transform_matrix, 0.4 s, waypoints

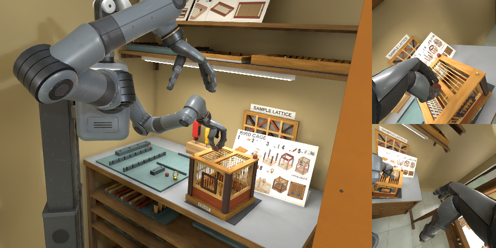R 301 -241 1441, 0 0 -100, 100 0 0, 96, tips 17 -13 122, 29 106 123, 6 107 125, -18 107 121. L 513 75 1125, 6 3 -100, -96 -28 -6, 12, tips 16 -31 123, 25 -60 125, 6 -58 124, -13 -42 57. Camera 94 -1092 1588, 22 93 -29, 98 -21 6
right matrix: 0.000 1.000 0.000 0.301 1.000 0.000 -0.001 -0.241 -0.001 0.000 -1.000 1.441; gripper: 0.096; thumb: 0.017 -0.013 0.122; index: 0.029 0.106 0.123; middle: 0.006 0.107 0.125; ring: -0.018 0.107 0.121
left matrix: 0.281 -0.958 0.057 0.513 -0.960 -0.279 0.031 0.075 -0.014 -0.063 -0.998 1.125; gripper: 0.012; thumb: 0.016 -0.031 0.123; index: 0.025 -0.060 0.125; middle: 0.006 -0.058 0.124; ring: -0.013 -0.042 0.057

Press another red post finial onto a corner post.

right matrix: -0.001 1.000 0.000 0.301 1.000 0.001 0.000 -0.241 0.000 0.000 -1.000 1.441; index: 0.029 0.106 0.124
left matrix: 0.220 -0.975 0.044 0.534 -0.975 -0.219 0.019 -0.016 -0.009 -0.047 -0.999 1.121; gripper: 0.000; thumb: 0.019 -0.045 0.119; index: 0.024 -0.052 0.122; middle: 0.006 -0.052 0.122; ring: -0.013 -0.043 0.056
